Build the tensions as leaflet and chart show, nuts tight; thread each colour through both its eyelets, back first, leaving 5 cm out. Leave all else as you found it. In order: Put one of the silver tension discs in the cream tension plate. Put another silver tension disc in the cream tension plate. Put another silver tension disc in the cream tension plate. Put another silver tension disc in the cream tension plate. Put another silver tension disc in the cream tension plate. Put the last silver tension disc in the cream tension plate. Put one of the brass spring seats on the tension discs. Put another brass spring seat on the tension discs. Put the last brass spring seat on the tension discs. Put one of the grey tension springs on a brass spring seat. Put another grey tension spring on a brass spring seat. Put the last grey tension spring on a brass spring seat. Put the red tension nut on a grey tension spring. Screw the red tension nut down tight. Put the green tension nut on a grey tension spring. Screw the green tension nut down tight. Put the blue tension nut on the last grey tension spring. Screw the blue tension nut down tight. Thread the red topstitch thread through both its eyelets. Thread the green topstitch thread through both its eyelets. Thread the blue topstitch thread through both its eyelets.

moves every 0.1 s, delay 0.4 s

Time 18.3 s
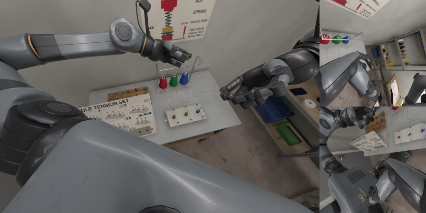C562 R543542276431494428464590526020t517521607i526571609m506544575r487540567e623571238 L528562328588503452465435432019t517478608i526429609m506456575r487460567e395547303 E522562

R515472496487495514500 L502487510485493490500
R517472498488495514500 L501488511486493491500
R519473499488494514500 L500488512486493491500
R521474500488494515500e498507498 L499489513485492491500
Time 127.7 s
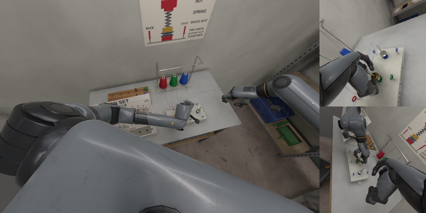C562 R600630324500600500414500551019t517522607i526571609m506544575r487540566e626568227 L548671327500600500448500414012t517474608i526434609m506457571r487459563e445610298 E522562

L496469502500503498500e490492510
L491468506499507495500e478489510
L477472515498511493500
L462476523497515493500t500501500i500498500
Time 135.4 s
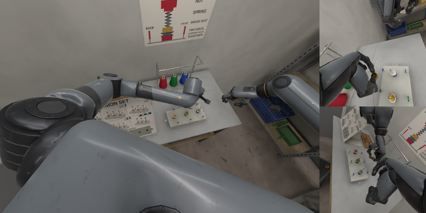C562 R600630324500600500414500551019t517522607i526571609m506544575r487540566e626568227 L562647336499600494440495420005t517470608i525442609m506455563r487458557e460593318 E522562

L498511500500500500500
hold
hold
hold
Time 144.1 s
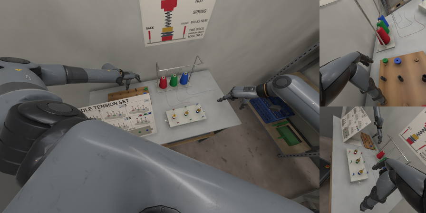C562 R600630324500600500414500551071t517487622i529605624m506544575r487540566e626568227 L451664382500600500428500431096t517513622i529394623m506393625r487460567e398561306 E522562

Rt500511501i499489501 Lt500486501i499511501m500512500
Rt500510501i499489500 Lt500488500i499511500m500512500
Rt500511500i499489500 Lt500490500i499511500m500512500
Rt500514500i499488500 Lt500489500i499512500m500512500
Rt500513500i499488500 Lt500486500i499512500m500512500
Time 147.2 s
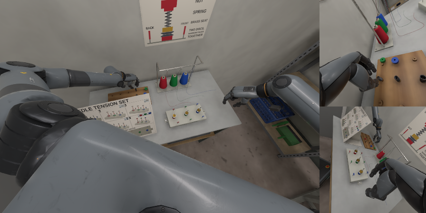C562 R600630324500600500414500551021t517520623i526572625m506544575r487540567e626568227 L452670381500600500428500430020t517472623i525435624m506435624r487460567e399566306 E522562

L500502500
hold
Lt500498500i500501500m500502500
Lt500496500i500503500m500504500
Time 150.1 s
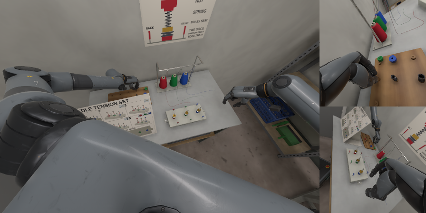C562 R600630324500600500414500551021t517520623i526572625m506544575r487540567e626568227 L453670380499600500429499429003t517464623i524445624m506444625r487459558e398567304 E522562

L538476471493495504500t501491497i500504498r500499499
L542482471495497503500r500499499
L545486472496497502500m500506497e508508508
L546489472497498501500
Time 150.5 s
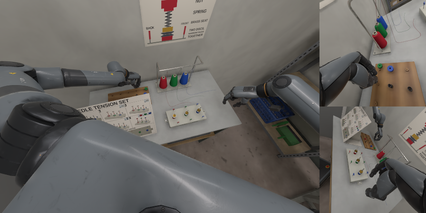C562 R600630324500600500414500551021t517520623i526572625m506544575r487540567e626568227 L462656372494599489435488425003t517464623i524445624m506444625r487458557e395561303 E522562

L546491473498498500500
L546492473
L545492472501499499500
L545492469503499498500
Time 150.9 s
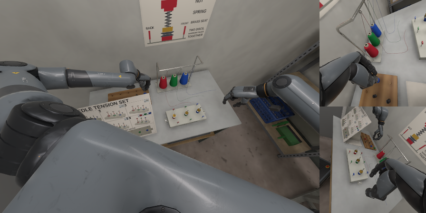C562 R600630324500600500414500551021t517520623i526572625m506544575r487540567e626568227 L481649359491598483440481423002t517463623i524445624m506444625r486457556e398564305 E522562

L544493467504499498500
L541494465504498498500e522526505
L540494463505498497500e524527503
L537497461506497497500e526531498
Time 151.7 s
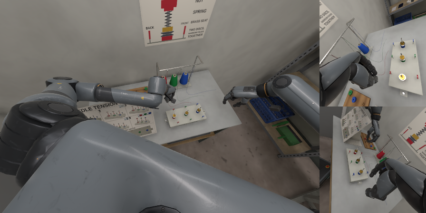C562 R600630324500600500414500551021t517520623i526572625m506544575r487540567e626568227 L519643331496600491443491418002t517463623i524445624m506444624r486457556e416587309 E522562

L502518496501499499500t499494498i500502499m500504498
L499511500
hold
hold
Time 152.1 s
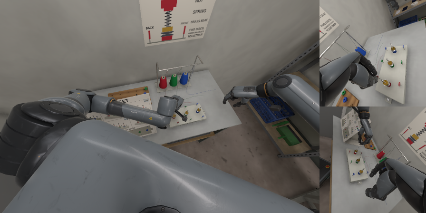C562 R600630324500600500414500551021t517520623i526572625m506544575r487540567e626568227 L527650321499600500448500414002t517463623i524445624m506444624r486457556e423598305 E522562

hold
L501500499
L501502499t501493498
L500504500i500503500m500505498
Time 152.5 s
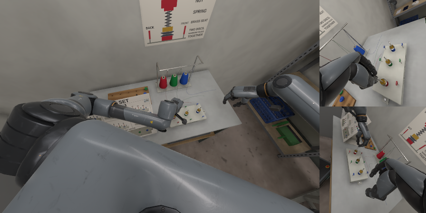C562 R600630324500600500414500551021t517520623i526572625m506544575r487540567e626568227 L527653320500600500448500414003t517464623i524445624m506444625r486457556e423599304 E522562

L499505500
L500505500
L500505499i500504499
L500504499t500492498
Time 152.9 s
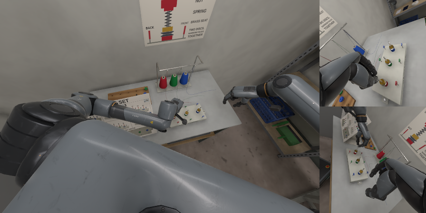C562 R600630324500600500414500551021t517520623i526572625m506544575r487540567e626568227 L527654320500600500448500414003t517464623i524444624m506444625r486457556e424599304 E522562

L500504500
hold
hold
hold
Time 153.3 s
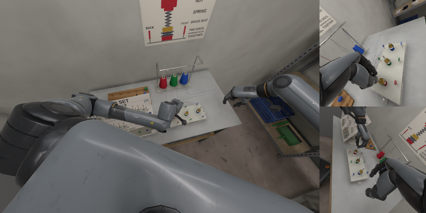C562 R600630324500600500414500551021t517520623i526572625m506544575r487540567e626568227 L527656320500600500448500414003t517464623i524445625m506444625r486457556e424600303 E522562

L500509500
L500517500e502502498
L500517500e503502498
L500512501t500494498i500502499m500504498e502502498
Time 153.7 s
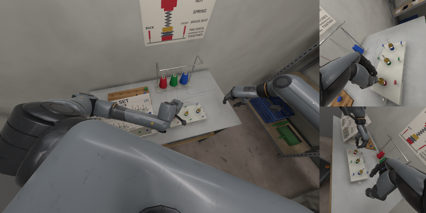C562 R600630324500600500414500551021t517520623i526572625m506544575r487540567e626568227 L527657320500600500448500414003t517464623i524445625m506444625r486457556e424600303 E522562

L500507500t500498500i500501500m500501500e501502499
Lt500501500i500499500m500499500
Lt500501500i500499500m500499500
Lt500502500i500498500m500498500
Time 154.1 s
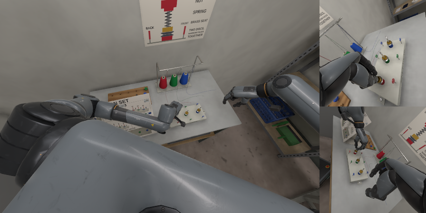C562 R600630324500600500414500551021t517520623i526572625m506544575r487540567e626568227 L527663320500600500448500414003t517464623i524445625m506444625r486457556e425601302 E522562

Lt500502500i500497500m500498500
Lt500506500i501492500m500493500r500501502
Lt500504500i501494500r500501505
Lm500496500r500503507
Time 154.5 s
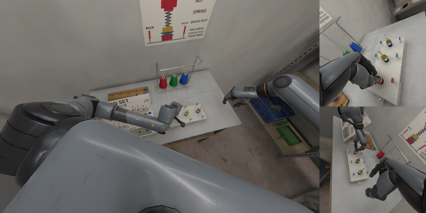C562 R600630324500600500414500551021t517520623i526572625m506544575r487540567e626568227 L527664320500600500448500414006t517466624i524443625m506442625r486457556e425601302 E522562

Lr500502507
L500498500r500501505
L500490500r500500503
L499480501
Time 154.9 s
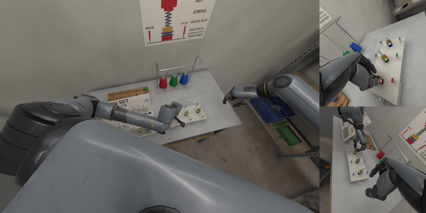C562 R600630324500600500414500551021t517520623i526572625m506544575r487540567e626568227 L527664320500600500448500414017t517470624i525437625m506436625r487459561e425601302 E522562

L496473505497501502500r500500501
L491471512494503503500
L481477525491506504500e483470518
L471486535490507504500e476462517
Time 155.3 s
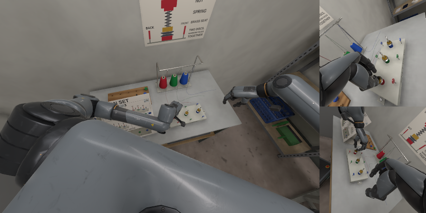C562 R600630324500600500414500551021t517520623i526572625m506544575r487540567e626568227 L527659321500600500448500414017t517470624i525437625m506436625r487460566e424600302 E522562

L464491538491508503500e472460511
L460494538492509502500t500501500i500498500m500499500e472460506
L459496535494509501500e474463501
L458498533496509500500e476464498
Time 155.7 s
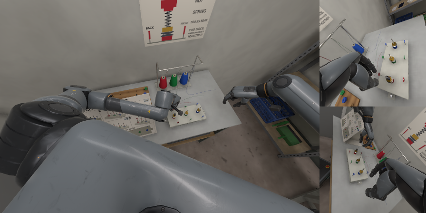C562 R600630324500600500414500551021t517520623i526572625m506544575r487540567e626568227 L519650330494599488443487419017t517470624i525437625m506436625r487460566e417589309 E522562

L456499530497509499500e479465496
L454498530498508499500
L454498527500508499500
L453499526501508498500
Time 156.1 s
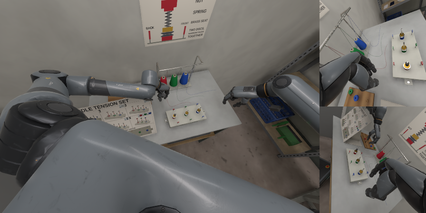C562 R600630324500600500414500551021t517520623i526572625m506544575r487540567e626568227 L501648345491598480432479429020t517471624i525435625m506435625r487460566e406572310 E522562

L451500523503507497500
L451501521505506497500
L451506519507506496500
L454513518509505495500
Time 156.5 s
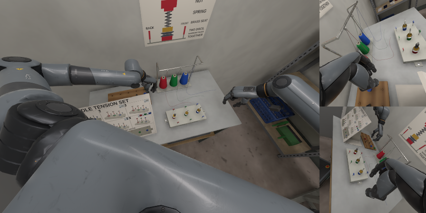C562 R600630324500600500414500551021t517520623i526572625m506544575r487540567e626568227 L481648357491598481424481439020t517471624i525435625m506435625r487460566e398559307 E522562

L465525512510503496500
L479534506510501497500
L491532502506500498500
L498524501
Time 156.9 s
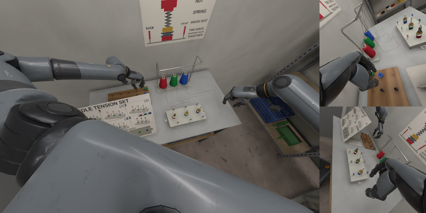C562 R600630324500600500414500551021t517520623i526572625m506544575r487540567e626568227 L460651366496600492418492444020t517471624i525435625m506435625r487460566e393551302 E522562

L501514500
hold
hold
hold
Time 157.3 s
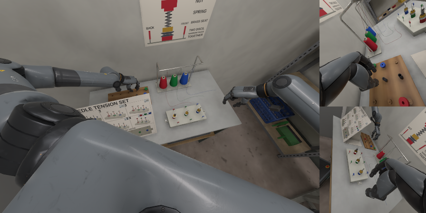C562 R600630324500600500414500551021t517520623i526572625m506544575r487540567e626568227 L455663368500600501417500444020t517471624i525435625m506435625r487460566e394558301 E522562

L501508496
L503517493
L504521493
L503519496500500499500
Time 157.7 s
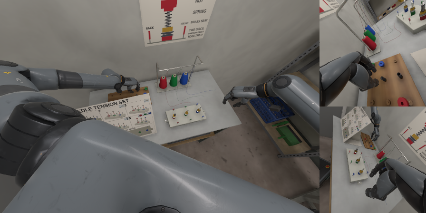C562 R600630324500600500414500551021t517520623i526572625m506544575r487540567e626568227 L455664368499600501417500444020t517471624i525435625m506435625r487460566e394559301 E522562

L501516498
L500512500
L500506500
hold
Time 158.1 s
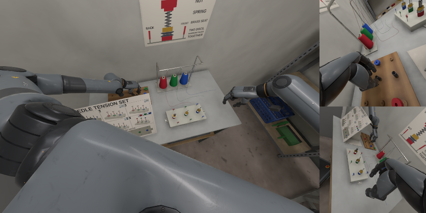C562 R600630324500600500414500551021t517520623i526572625m506544575r487540567e626568227 L456672366500600500417500444020t517471624i525435625m506435625r487460566e395565300 E522562

hold
L500500499t500494500i499505500m500506500
hold
Lt500494500i499506500m500506500
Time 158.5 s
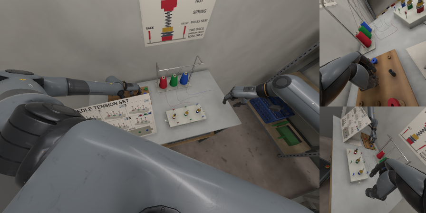C562 R600630324500600500414500551021t517520623i526572625m506544575r487540567e626568227 L456676366500600501417500444020t517471624i525435625m506435625r487460566e396567301 E522562

L500500500t500495500i499506500m500506500
Lt500495500i499506500m500506500
Lt500499500i499506500m500502499
Lt500498499i500502499m500503498
Lt501493498i500503499m500504498r500500499
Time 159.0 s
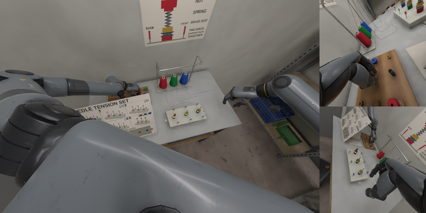C562 R600630324500600500414500551021t517520623i526572625m506544575r487540567e626568227 L456676365500600501417500444007t517465624i525441625m506442625r487460566e396567301 E522562

Lt501488496i500503498m500506498r500500497
Lt501490497m500504498
Lr500500497
Lt500493498m500505498r500500497
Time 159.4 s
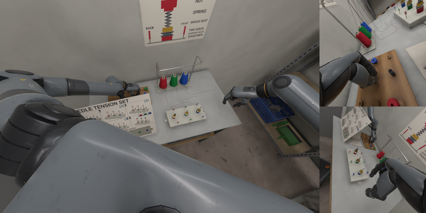C562 R600630324500600500414500551021t517520623i526572625m506544575r487540567e626568227 L456676366500600501417500444004t517465624i524444625m506444625r487460566e396567301 E522562

hold
Lr500500497
hold
L500496500r500500497
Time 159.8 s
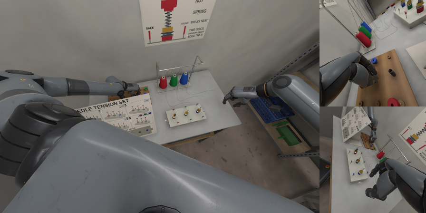C562 R600630324500600500414500551021t517520623i526572625m506544575r487540567e626568227 L456676365500600501417500444003t517463624i524444625m506444625r487460563e396567301 E522562

L500489500
L500482500499500501500
L502476499498500501500r500499499
L510470497497500502500
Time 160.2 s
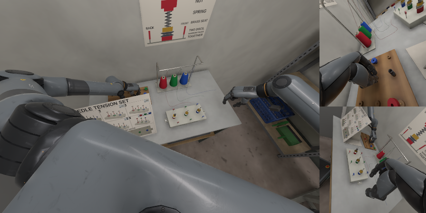C562 R600630324500600500414500551021t517520623i526572625m506544575r487540567e626568227 L456675365500600501417500444003t517463624i524444625m506444625r487460559e396567301 E522562

L520464493495499503500
L531465489494498502500r500498499
L540470487494498502500t500491497e503494506
L545477485495497501500t500490497i500505498m500506497
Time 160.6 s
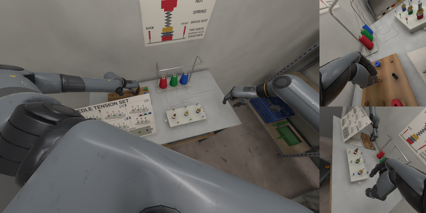C562 R600630324500600500414500551021t517520623i526572625m506544575r487540567e626568227 L458665365498600498417497444003t517463624i524444625m506444625r487459558e394560300 E522562

L548483485496495500500t500489496
L548488484497495499500
L548490484499494498500
L548491483500493498500t501490497
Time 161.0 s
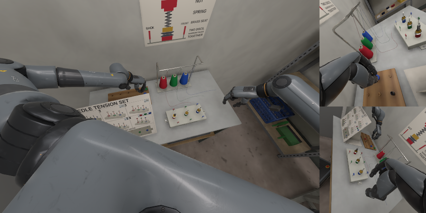C562 R600630324500600500414500551021t517520623i526572625m506544575r487540567e626568227 L474652359496599490419490441002t517463623i524444625m506444625r486457557e395558302 E522562

L549492481500493498500
L549493481501493499500
L549493480501493499500
L548493478502492498500e530531507
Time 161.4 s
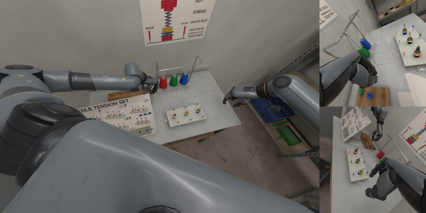C562 R600630324500600500414500551021t517520623i526572625m506544575r487540567e626568227 L495647352498599487425490435002t517463623i524444624m506444625r486457557e400570305 E522562

L547493477503492499500
L546493476503493499500
L546494474503493500500
L546497474504493500500
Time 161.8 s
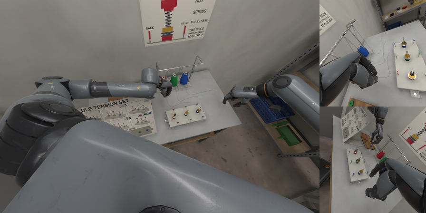C562 R600630324500600500414500551021t517520623i526572625m506544575r487540567e626568227 L517644343502599488433492426002t517463623i524444624m506444625r486457557e412584308 E522562

L546502473505493501500e550523500
L538511476505493502500e545518497
L525521483504495502500e532514493
L512525491503497501500e517510493
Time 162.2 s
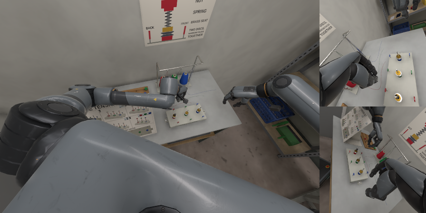C562 R600630324500600500414500551021t517520623i526572625m506544575r487540567e626568227 L537642333503600493441496419002t517463623i524444624m506444625r486457557e430596310 E522562

L503522497
L499514500
L499506500500500500500
hold
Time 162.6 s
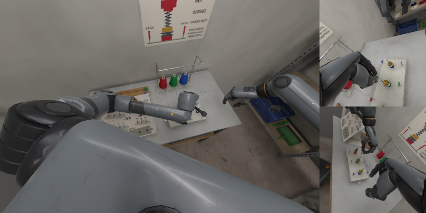C562 R600630324500600500414500551021t517520623i526572625m506544575r487540567e626568227 L549649326500600500448500414002t517463623i524444624m506444625r486457557e444603308 E522562

hold
hold
hold
L499502501
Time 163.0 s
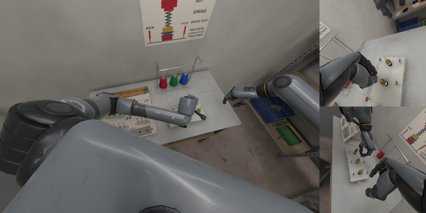C562 R600630324500600500414500551021t517520623i526572625m506544575r487540567e626568227 L549653325500600500448500414002t517463623i524444624m506444625r486457557e445604307 E522562

L499505501
L500506500
L500506499
L500505500
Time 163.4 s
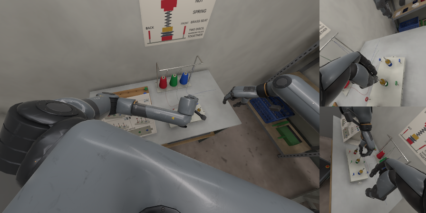C562 R600630324500600500414500551021t517520623i526572625m506544575r487540567e626568227 L549653326500600500448500414002t517463623i524444624m506444625r486457557e445604307 E522562

L500504500
L500503500
hold
L500501500
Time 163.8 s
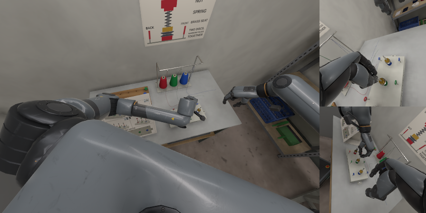C562 R600630324500600500414500551021t517520623i526572625m506544575r487540567e626568227 L549656326500600500448500414002t517463623i524444624m506444625r486457557e445604306 E522562

hold
hold
L500509500
L500517500
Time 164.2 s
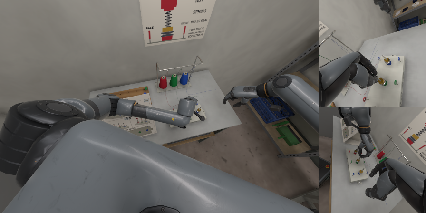C562 R600630324500600500414500551021t517520623i526572625m506544575r487540567e626568227 L549657326500600500448500414002t517463623i524444624m506444625r486457557e445605306 E522562

L500518500
L500512500t501492498i500503499m500505498
L500506500t500497499i500501499m500502499
Lt500501500i500499500m500499500
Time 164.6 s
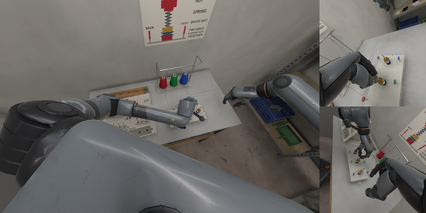C562 R600630324500600500414500551021t517520623i526572625m506544575r487540567e626568227 L549661326500600500448500414002t517463623i524444624m506444625r486457557e445605305 E522562

Lt500501500i500499500
Lt500502500i500498500m500498500
Lt500502500i500497500m500498500
Lt500506499i501494500m500492499r500501501
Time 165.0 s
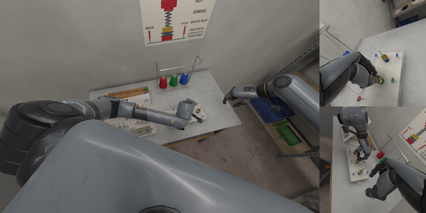C562 R600630324500600500414500551021t517520623i526572625m506544575r487540567e626568227 L549664326500600500448500414004t517464624i524444624m506444625r486457557e446606304 E522562

Lm500493499r500501505
Lt500503500m500496499r500503507
Lr500502507
L500498500r500501505
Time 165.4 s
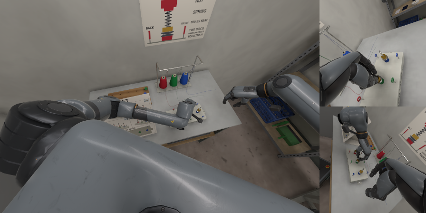C562 R600630324500600500414500551021t517520623i526572625m506544575r487540567e626568227 L549664326500600500448500414010t517467624i525440624m506440625r486457557e445606304 E522562

L500490500r500500503
L500480500500501500500e498494507
L497472501499504500500r500500501e493490511
L492469504498507500500e486486513
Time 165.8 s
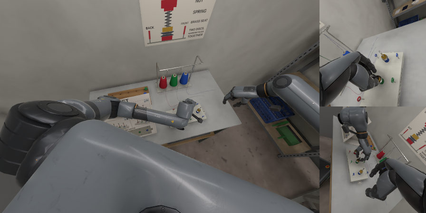C562 R600630324500600500414500551021t517520623i526572625m506544575r487540567e626568227 L549664326500600500448500414017t516470624i525437624m506436624r487460565e445606304 E522562

L481471510496512500500
L470476515495516499500
L460485519495517500500
L454494520495517501500t500501500i500498500m500499500
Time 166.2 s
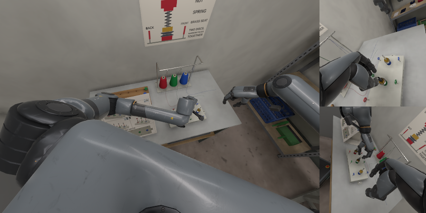C562 R600630324500600500414500551021t517520623i526572625m506544575r487540567e626568227 L547653326500600499444499417017t517470624i525437624m506436624r487460566e442602308 E522562

L451499520495517501500e454459505
L451502519495517501500
L451504518496517502500t500501500
L450504517497517502500
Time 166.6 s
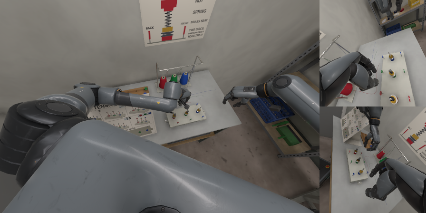C562 R600630324500600500414500551021t517520623i526572625m506544575r487540567e626568227 L531646334499600492425494434017t517470624i525436624m506436624r487460566e423590312 E522562

L450503515498516502500
L448502514499515501500
L448502513500514501500
L448501513502514500500
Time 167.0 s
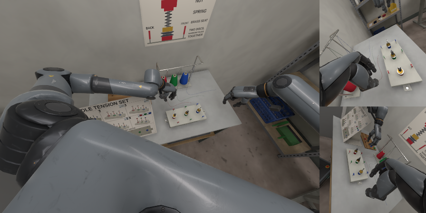C562 R600630324500600500414500551021t517520623i526572625m506544575r487540567e626568227 L510647341494599487411489456020t516471624i525435624m506435624r487460566e408571312 E522562

L449502512503514499500
L449503512503513498500
L450509513504512497500
L452515512505512496500
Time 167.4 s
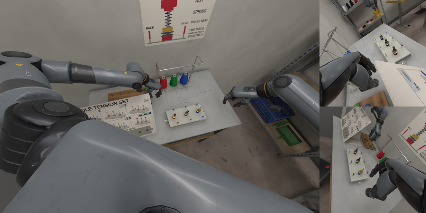C562 R600630324500600500414500551021t517520623i526572625m506544575r487540567e626568227 L487648347492599490404489476020t516471624i525435624m506435624r487460566e399556308 E522562

L463524509505511496500
L477531506504509496500
L490530503502505497500
L497523501501502499500
